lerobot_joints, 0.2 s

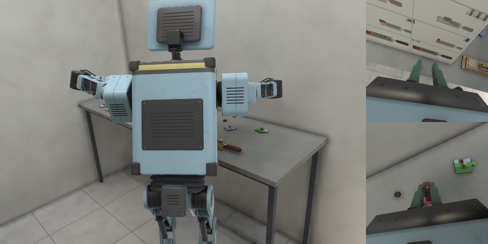R joints 101 42 -93 109 -135 102 117, 537 -283 95, 39 -49 -78, -78 -63 1, 16. L joints 133 62 -124 139 -128 47 58, 435 186 148, 50 -35 -79, -56 -83 1, 27. Torso joints 443. Base. Camera -1142 -196 701, 92 14 -36, 12 -99 -6
{"right_j1.pos": 100.6, "right_j2.pos": 41.9, "right_j3.pos": -92.7, "right_j4.pos": 108.6, "right_j5.pos": -135.4, "right_j6.pos": 101.7, "right_j7.pos": 117.2, "right_grip.pos": 15, "left_j1.pos": 132.8, "left_j2.pos": 62.1, "left_j3.pos": -123.6, "left_j4.pos": 138.9, "left_j5.pos": -128.1, "left_j6.pos": 46.9, "left_j7.pos": 57.9, "left_grip.pos": 25, "t1.pos": 442.7, "forward.pos": 0.0, "left.pos": 0.0, "turn_left.pos": 0.0}

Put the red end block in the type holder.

{"right_j1.pos": 100.7, "right_j2.pos": 43.3, "right_j3.pos": -93.7, "right_j4.pos": 115.2, "right_j5.pos": -137.1, "right_j6.pos": 99.6, "right_j7.pos": 113.4, "right_grip.pos": 8, "left_j1.pos": 132.8, "left_j2.pos": 62.1, "left_j3.pos": -123.6, "left_j4.pos": 138.9, "left_j5.pos": -128.1, "left_j6.pos": 46.9, "left_j7.pos": 57.9, "left_grip.pos": 25, "t1.pos": 442.8, "forward.pos": -0.1, "left.pos": 0.1, "turn_left.pos": 0.0}
